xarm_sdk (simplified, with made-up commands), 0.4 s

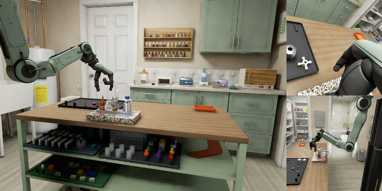R 586 -147 986, 2 0 -100, 77 -64 1, 38, tips 19 17 149, 19 96 150, 8 53 90, -13 48 80. Base. Camera -400 -786 1143, 92 35 -17, 36 -93 2
arm.set_servo_cartesian([585.6, -146.8, 985.7, 179.4, -0.8, 50.3])
arm.set_gripper_position(283)
arm.move_thumb(19.2, 16.7, 148.8)
arm.move_index(19.3, 95.8, 150.3)
arm.move_middle(7.9, 52.5, 89.5)
arm.move_ring(-13.3, 48.3, 79.6)
base.move(0.0, 0.0, 0.0)

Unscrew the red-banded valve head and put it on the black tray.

arm.set_servo_cartesian([523.4, -174.3, 982.7, 180.0, -0.2, 37.7])
arm.set_gripper_position(286)
arm.move_thumb(19.1, 16.2, 148.8)
arm.move_middle(7.9, 52.5, 89.6)
arm.move_ring(-13.3, 48.5, 79.6)
